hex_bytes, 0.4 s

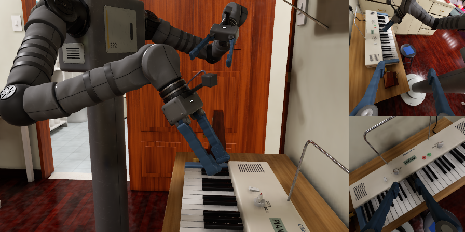R 91 241 589, 51 83 -22, -45 5 -89, 47. L 126 40 1041, -44 65 -62, -88 -16 46, 124. Camera 418, 0 23 97, 100 0 0

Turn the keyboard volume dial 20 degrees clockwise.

8C967AABE8286C46D99FA800800800800800800000
